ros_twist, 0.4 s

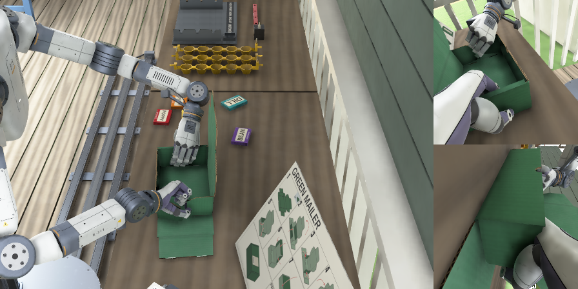R 543 -201 26, 78 -10 -62, 20 97 10, 0, tips 12 35 107, 20 49 106, 7 45 62, -11 43 56, -22 42 51. L 521 36 26, -41 -6 -91, 11 99 -11, 3, tips 14 -39 122, 16 -57 124, 4 -57 124, -12 -58 120, -28 -59 108. Base. Camera 407 -1396 1135, 14 79 -59, 98 -19 -1

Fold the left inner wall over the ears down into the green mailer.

right_twist: {linear: {x: 0.000, y: 0.000, z: 0.000}, angular: {x: 0.00, y: 0.00, z: 0.00}}
right_gripper: {position: 0.000}
right_thumb: {thumb_x: 0.000, thumb_y: 0.000, thumb_z: 0.000}
right_index: {index_x: 0.000, index_y: 0.000, index_z: 0.000}
right_middle: {middle_x: 0.000, middle_y: 0.000, middle_z: 0.000}
right_ring: {ring_x: 0.000, ring_y: 0.000, ring_z: 0.000}
right_little: {little_x: 0.000, little_y: 0.000, little_z: 0.000}
left_twist: {linear: {x: -0.001, y: -0.001, z: -0.006}, angular: {x: 0.00, y: 0.00, z: 0.01}}
left_gripper: {position: 0.000}
left_thumb: {thumb_x: -0.001, thumb_y: -0.001, thumb_z: -0.002}
left_index: {index_x: 0.000, index_y: -0.002, index_z: 0.002}
left_middle: {middle_x: 0.000, middle_y: 0.003, middle_z: -0.002}
left_ring: {ring_x: -0.001, ring_y: 0.004, ring_z: -0.001}
left_little: {little_x: 0.002, little_y: -0.002, little_z: 0.003}
cmd_vel: {linear: {x: 0.000, y: 0.000}, angular: {z: 0.000}}
